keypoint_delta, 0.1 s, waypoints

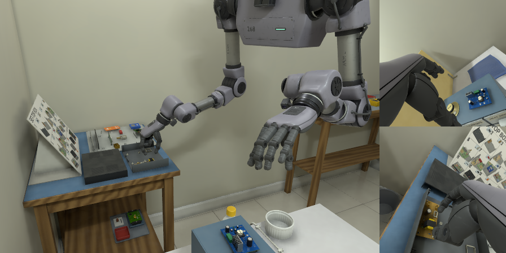R -166 500 1057, 0 100 0, -98 0 -19, 17, tips 15 24 124, 22 69 125, 5 44 74, -11 40 66, -27 38 59. L 182 273 518, -18 93 -33, 79 34 51, 96, tips 15 12 123, 26 -105 124, 5 -106 125, -16 -106 122, -40 -102 103. Base. Camera 566, 0 34 94, 100 -1 0

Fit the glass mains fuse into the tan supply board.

R500500500551500510449500490t501464500i504536500m500500499r500500499l499500500 L500500500501500499499499501t500500500i500500500m500500500 B500500500
